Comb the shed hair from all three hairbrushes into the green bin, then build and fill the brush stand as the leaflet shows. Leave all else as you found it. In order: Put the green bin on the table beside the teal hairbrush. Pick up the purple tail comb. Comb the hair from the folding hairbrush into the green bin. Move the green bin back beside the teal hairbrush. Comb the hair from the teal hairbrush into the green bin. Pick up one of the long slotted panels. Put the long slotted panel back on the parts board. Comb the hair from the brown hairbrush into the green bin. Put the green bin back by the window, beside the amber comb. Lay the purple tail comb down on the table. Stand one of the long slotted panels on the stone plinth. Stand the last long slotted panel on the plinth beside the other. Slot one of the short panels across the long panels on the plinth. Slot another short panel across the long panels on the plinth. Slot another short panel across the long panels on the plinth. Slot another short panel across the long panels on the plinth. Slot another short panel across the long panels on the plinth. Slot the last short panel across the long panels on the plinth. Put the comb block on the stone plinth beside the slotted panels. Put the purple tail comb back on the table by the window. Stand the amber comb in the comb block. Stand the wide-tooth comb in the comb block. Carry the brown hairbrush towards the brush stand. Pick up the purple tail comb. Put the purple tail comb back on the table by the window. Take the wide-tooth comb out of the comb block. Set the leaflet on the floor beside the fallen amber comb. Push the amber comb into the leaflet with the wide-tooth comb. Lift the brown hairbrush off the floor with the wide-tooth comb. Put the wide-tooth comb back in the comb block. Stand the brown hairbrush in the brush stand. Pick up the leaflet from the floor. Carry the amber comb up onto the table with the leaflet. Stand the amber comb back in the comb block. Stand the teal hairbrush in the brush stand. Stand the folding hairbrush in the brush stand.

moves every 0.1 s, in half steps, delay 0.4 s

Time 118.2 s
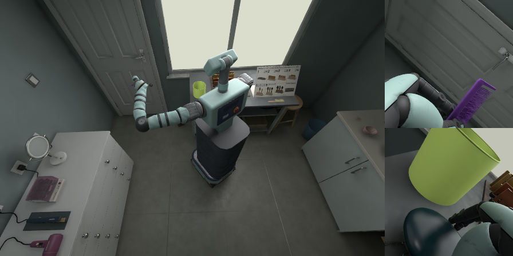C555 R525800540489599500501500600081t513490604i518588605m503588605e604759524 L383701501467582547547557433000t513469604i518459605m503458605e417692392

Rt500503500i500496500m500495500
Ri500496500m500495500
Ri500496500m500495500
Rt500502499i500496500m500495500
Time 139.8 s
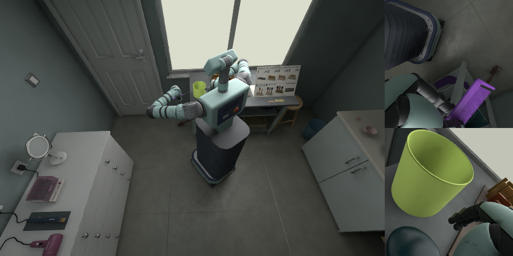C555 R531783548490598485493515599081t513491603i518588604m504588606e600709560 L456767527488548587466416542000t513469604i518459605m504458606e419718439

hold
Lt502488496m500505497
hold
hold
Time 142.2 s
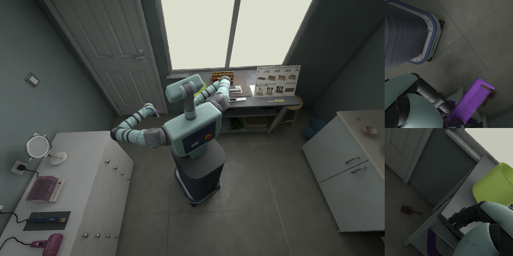C555 R484783495489598485499515599081t513491603i518588604m504588606e556710505 L408767478494548587468416544000t513469604i518459605m504458605e368718394

Lm500504498 B515500499
B523500498
B531501497
B538501496
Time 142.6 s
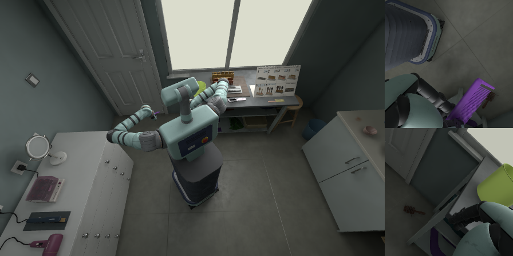C555 R481783491489598485499515599081t513491603i518588604m504588606e552710499 L405767475494548587469416544000t513469604i518459605m504458605e363718390

B544501496
B550501495
B555501494
B559502494
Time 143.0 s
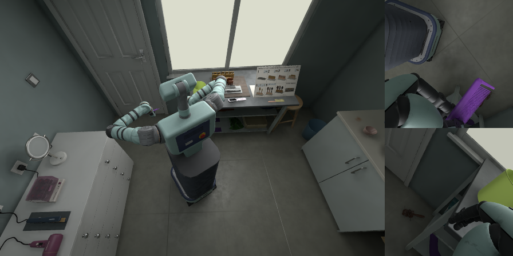C555 R476783501489598485500515599081t513491603i518588604m504588606e547710507 L400767486495548587469416545000t513469604i518459605m503458605e358718399

B562502494
B564502494
B565502494
B564502494
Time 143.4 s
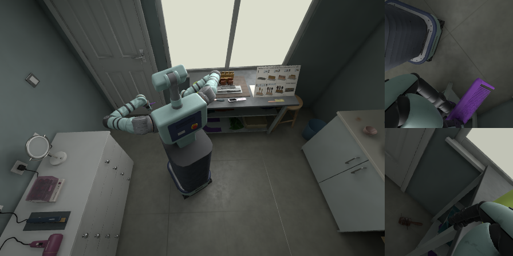C555 R466783521488598485501515599081t513491603i518588604m504588606e537710524 L389767506496549587470416545000t513469604i518459605m503458605e346718419

B563501494
B561501494
B558502495
B554502495
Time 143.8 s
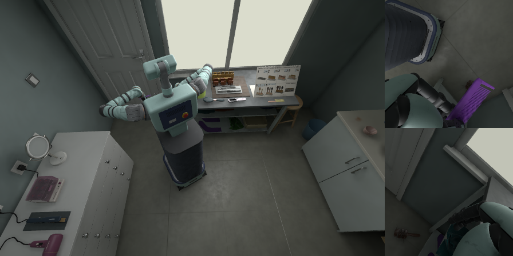C555 R454784542488598486503515599081t513491603i518588604m504588606e525710547 L378767529498549587471416546000t513469604i518459605m503458605e332717445

B549501495
B542501496
B535501497
B528501497
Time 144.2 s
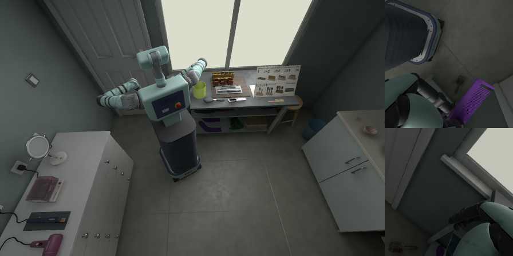C555 R441784568488598486505515599081t513491603i518588604m504588606e513710569 L364767556499549587472416546000t513469604i518459605m503458605e318717470

B521501498
B513500499
hold
hold
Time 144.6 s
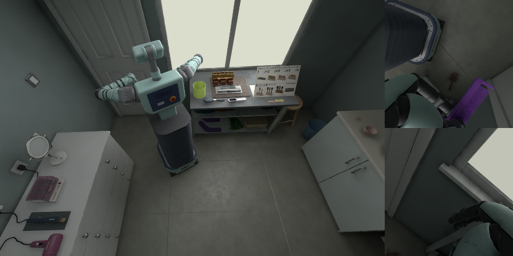C555 R434784583488598486506515599081t513491603i518588604m504588606e505710584 L357767573500549587472416547000t513469604i518459605m503458605e309717488

hold
hold
hold
hold
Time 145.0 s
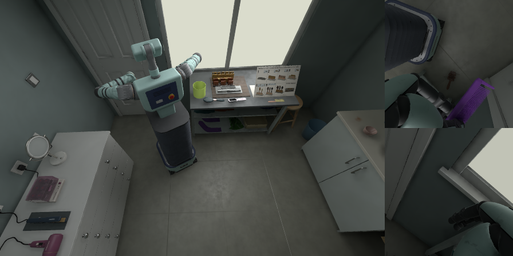C555 R432784587488598486506515599081t513491603i518588604m504588606e502710590 L355767577501549587472416547000t513469604i518459605m503458605e306717494

hold
hold
hold
hold
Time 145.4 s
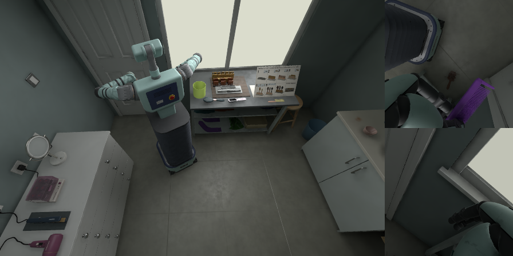C555 R432783587488598486507515599081t513491603i518588604m504588606e502710589 L355767576501549587472416547000t513469604i518459605m503458605e306718494

hold
hold
R503498499t500501501i500499501 L499498497
R514496504501500494500t500510501i500491501m499495500 L490496489493502501500m500503499
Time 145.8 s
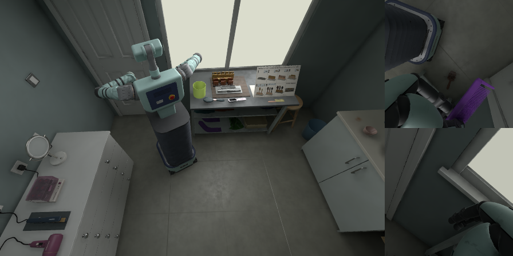C555 R432783587488598486506515599081t513491603i518588604m504588606e502710589 L355767576501548587472416547000t513469604i518459605m503458605e306717494

R528496511502498486500t500516501i500486501m499489500 L477496478486504502500
R549494523502496477500m500489500 L457498464474508503500
R567494536505494467500t500511500i500491500m500489500 L439500451463512504500
R581494543506494459500t500512500i500489500m500488500 L426500441453514506500
R590494547506494454500t500514500i500489500m500488500 L420500436448514506500
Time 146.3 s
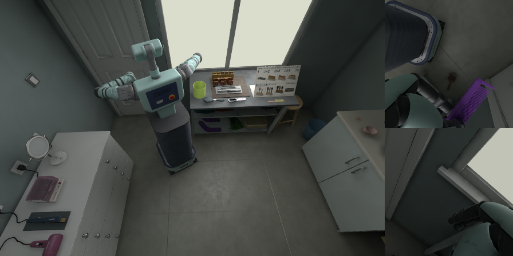C555 R433783587490598486507515599081t513493604i518586605m504587606e503709589 L354767575501550586473417549000t513469604i518459605m503458605e305717493

R594494549504492453500t500512500i500490500m500488500 L418500435448514506500
R597496548504492453500t500510500i500488500m500488500e513480495 L416500434448514506500
R597496548505492452500t500503500i500494500m500489500e508484497 L417500432453512502500
R596496550507492452500t500503500i500493500m500494500 L421498429460510496500
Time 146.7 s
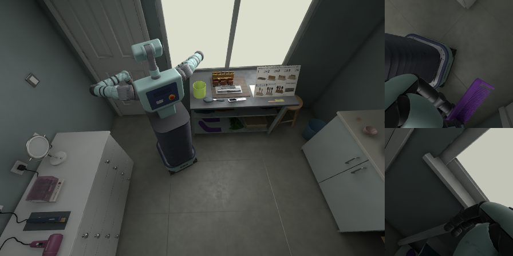C555 R448783595513599489506510599049t513510605i518570606m503573606e507704589 L342768565505571570480432570000t513469604i518459605m503458606e302707490

R595498547507494452500t500501499i500497499m500499499 L422496427468506494500
R597498548507494452500t501507498i500494498m500499499 L427496430474504490500
R597496548507492452500t500500499i500498500 L442496444480502491500
R597498548507492452500t500504499i500497499m500497499 L460496459486502493500
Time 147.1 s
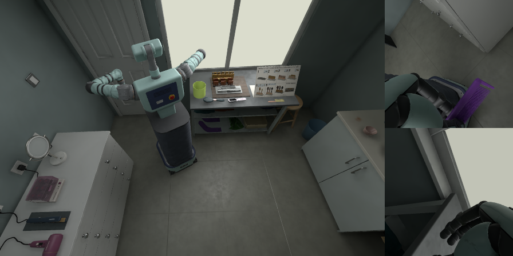C555 R470782606547588494502505600023t513522605i518557606m503558606e511699587 L324769550508591540490461592000t513469604i518459605m503458606e300700488

R597500548504492453500t500507498i500495498m500496499e501512498 L476498475
R597500548505492456500t501511497i500493497m500496499e501512498 L490498489496500498500
R595500547506492459500t501508498i500495499e501514498
R593500542506494465500t500494502i500506502m500502501e504518495
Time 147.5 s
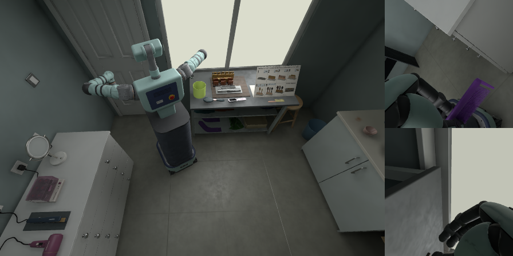C555 R492782617575567501498501600015t513526603i518552605m503555605e514700586 L309769536516596521491480598000t513469604i518459605m503458606e298697482

R587502532505494476500e507512494
R577506523502496486500t499492503
R566510514
R555510506501498498500
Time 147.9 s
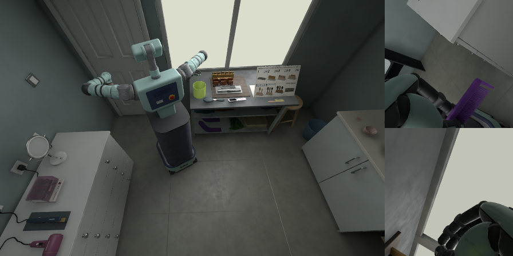C555 R513781628592538507493499600001t514534601i518546603m503551604e514702585 L305769532518597517491484598000t513469604i518459605m503458606e298697481

R539506503
R526504501
hold
R504498497 Lt501488496m501504498
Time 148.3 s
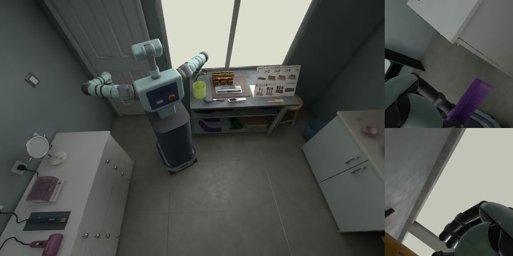C555 R531783634596526509491498600015t513526604i518553605m503553605e517704584 L305769532518597517491484598000t513469604i518459605m503458606e298697481

hold
hold
R505498498
R513500500
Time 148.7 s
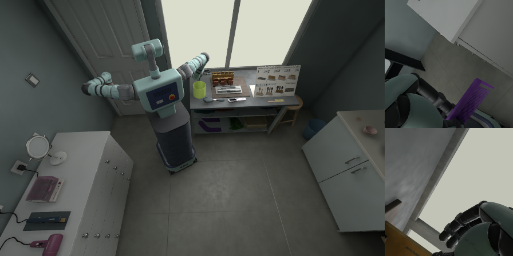C555 R537784635596526510490498599015t513525605i518553605m503553605e518705582 L305769532518597517491484598000t513469604i518459605m503458606e298697481

R521502501
R529502500
R529502500
R526502501
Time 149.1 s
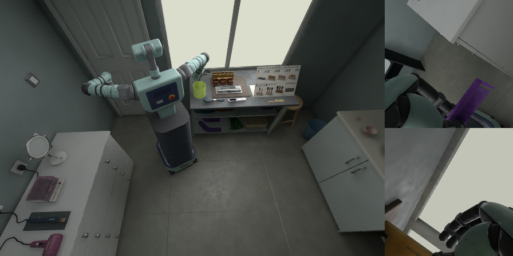C555 R537784635596526510490498599015t513525605i518553605m503553605e518705582 L305769532518597517491484598000t513469604i518459605m504458606e298697481

R524502500
R521504501
R520502500
R518502500e494502504
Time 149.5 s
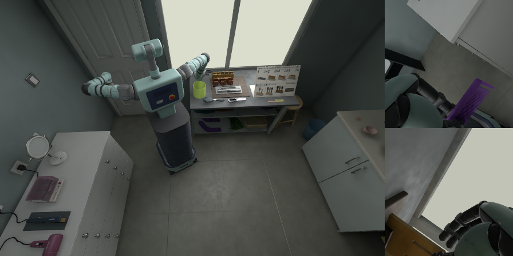C555 R543786636596526510490498599015t513525605i518553605m503553605e519705581 L305769532518597517491484598000t513469604i518459605m504458606e298697481

R516500499
R510498498
R505498498
hold
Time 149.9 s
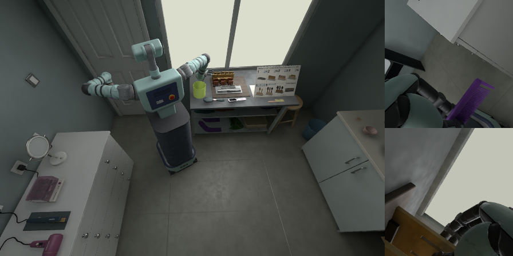C555 R548787636596526510490498599015t513525605i518553605m503553605e520707581 L305769532518597517491484598000t513469604i518459605m504458606e298697481

hold
Rt500504500i500499501m500498501
Rt500506500i500497501m500496501
Rt500506500i500495500m500495500
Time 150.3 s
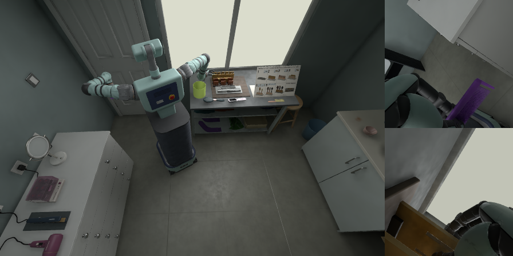C555 R550788636596526510490498599015t513525605i518553605m503553605e520707581 L305769532518597517491484598000t513469604i518459605m504458606e298697481

Rt500506500i500493500m500494500
Rt500505500i500493500m500494500
Rt500505500i500494500m500494500
Rt501507497i500495498m500497498 Lm500505497
Rt502520491i499488494m500494496
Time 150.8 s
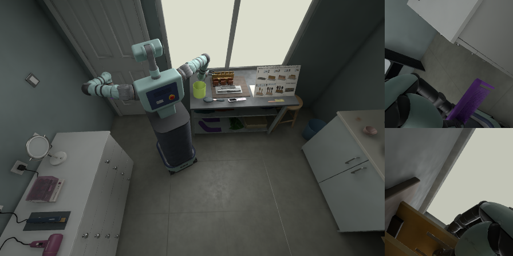C555 R550788636596526510490498599008t513530605i518551606m503550606e520707581 L305769532518597517491484598000t513469604i518459605m504458606e298697481

Rt504531483i498482490m501491494
Rt504532481i498480489m501490494
Rt505532482i498479489m501488494
hold
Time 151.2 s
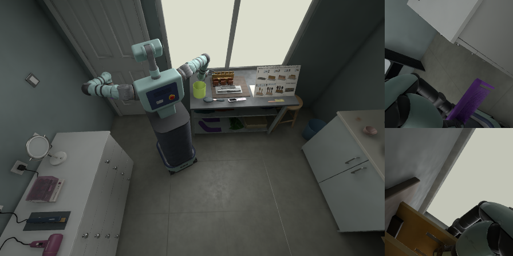C555 R550788636596526510490498599002t513532606i518546606m503546606e520707581 L305769532518597517491484598000t513469604i518459605m504458605e298697481

hold
hold
hold
hold
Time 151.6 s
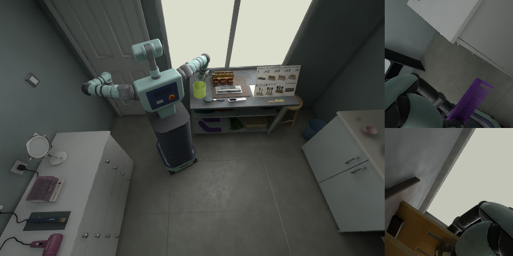C555 R550788636596526510490498599000t513534604i518545605m504546605e520707581 L305769532518597517491484598000t513469604i518459605m503458605e298697481

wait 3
R499494497
R499490497
R501484498
R501478498
R499472497
R499468497
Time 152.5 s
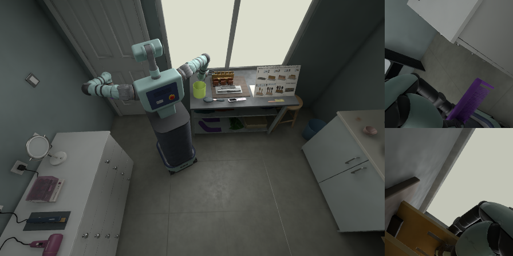C555 R550787636596526510490498599000t513534604i517545605m503546606e520706581 L305769532518597517491484598000t513469604i518459605m503458605e298697481

R499472497
R501476498
R501482498
hold
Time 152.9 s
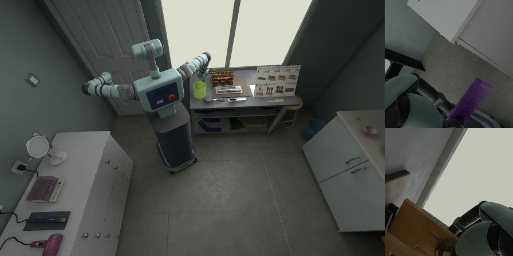C555 R550783636596526510490498599000t513534604i517545605m503546606e522703580 L305769532518597517491484598000t513469604i518459605m503458605e298697481

hold
hold
hold
R499488497
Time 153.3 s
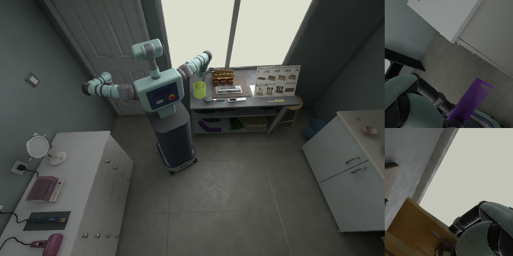C555 R550779636596526510490498599000t513534604i517545605m503546606e524699579 L305769532518597517491484598000t513469604i518459605m503458605e298697481

R499480497
R501470498
R498458499
R490452498
R482450496
R470450499
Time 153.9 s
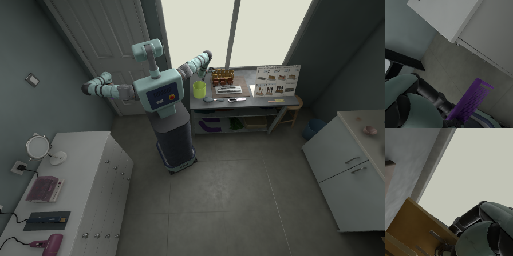C555 R550777636596526510490498599000t513534604i517545605m503546606e524698579 L305769532518597517491484598000t513469604i518459605m503458605e298697481

R457454497
R448456498499500502500e496478503
R441456499498498504500e496476500
R438456500495492511500e504470491
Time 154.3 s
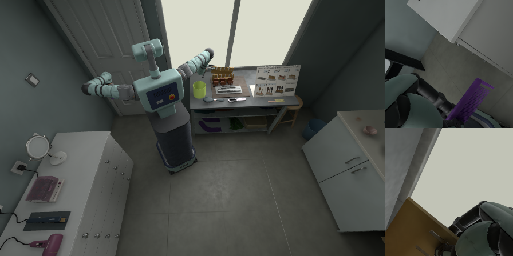C555 R548768636596526510490498599000t513534604i517545605m503546606e528691576 L305769532518597517491484598000t513469604i518459605m503458605e298697481

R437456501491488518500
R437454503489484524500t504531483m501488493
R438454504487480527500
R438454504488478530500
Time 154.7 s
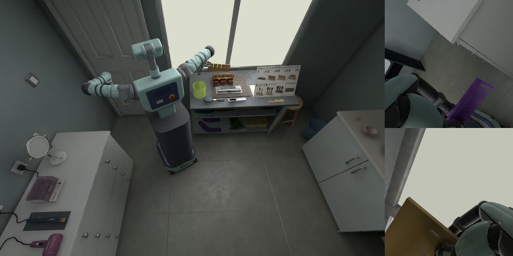C555 R537759636595528511489499599000t513534604i517545605m503546606e528686575 L305769532518597517492484598000t513469604i518459605m503458605e298696481

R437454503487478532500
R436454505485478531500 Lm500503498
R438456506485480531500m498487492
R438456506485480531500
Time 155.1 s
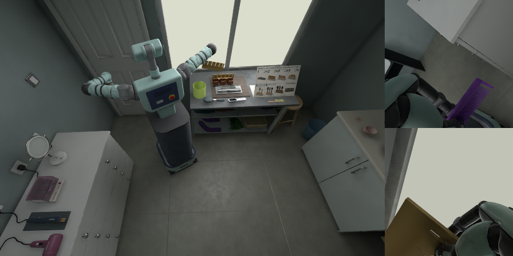C555 R522750638587545519477504597000t513534604i517545605m506546606e532678570 L305769532518597517491484598000t513469604i518459605m503458605e298697481

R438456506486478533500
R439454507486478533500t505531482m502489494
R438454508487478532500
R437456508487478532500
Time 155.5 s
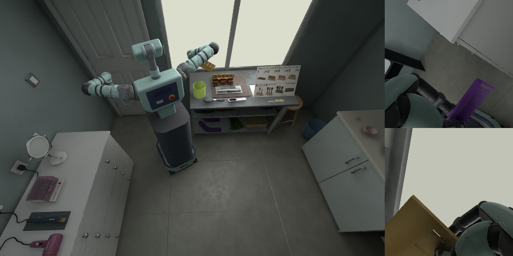C555 R508742639571566526460506592000t513534604i517545605m505546606e535673564 L305769532518597517491484598000t513469604i518459605m503458605e298697481

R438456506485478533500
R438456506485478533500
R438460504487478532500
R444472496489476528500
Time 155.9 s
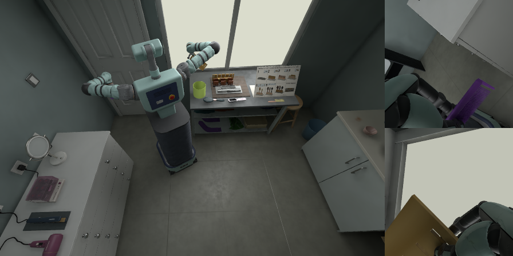C555 R493733641548583528445504583000t513534604i517546605m501545605e536671561 L305769532518597517491484598000t513469604i518459605m503458605e298697481

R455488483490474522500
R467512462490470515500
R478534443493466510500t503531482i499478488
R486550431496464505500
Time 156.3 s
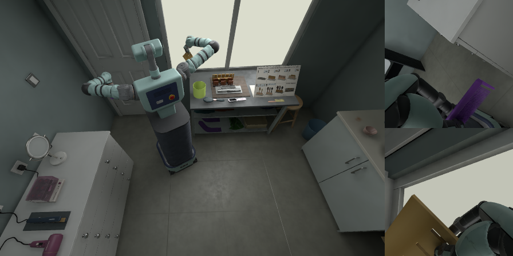C555 R479725642523594524431499573000t513534604i517546606m501545605e535670563 L305769532518597517491484598000t513469604i518459605m503458605e298697481

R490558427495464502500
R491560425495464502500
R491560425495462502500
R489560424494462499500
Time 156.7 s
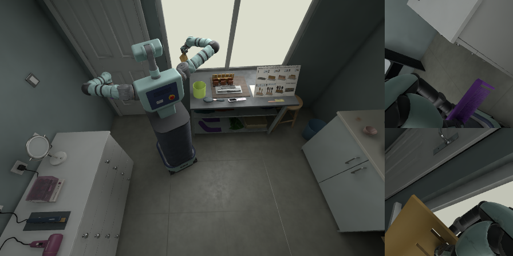C555 R470727635507598521417494555000t513534604i517546606m501545605e536670561 L305769532518597517491484598000t513469604i518459605m503458605e298697481

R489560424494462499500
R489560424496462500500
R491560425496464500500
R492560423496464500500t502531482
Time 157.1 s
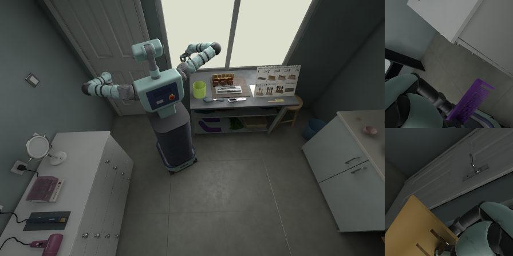C555 R468741619500598519405494531000t513534604i517546606m501545605e538671558 L305769532518597517491484598000t513469604i518459605m503458605e298697481

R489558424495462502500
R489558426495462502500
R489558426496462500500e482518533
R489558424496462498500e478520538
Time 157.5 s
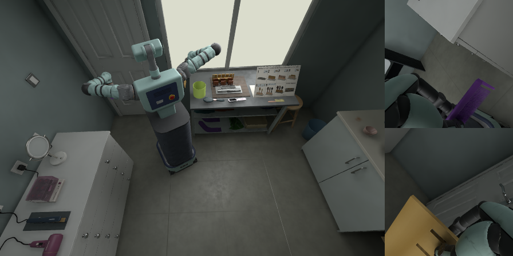C555 R465754603496599515400496503000t513534604i517546606m501545605e538673559 L305769532518597517491484598000t513469604i518459605m503458605e298697481

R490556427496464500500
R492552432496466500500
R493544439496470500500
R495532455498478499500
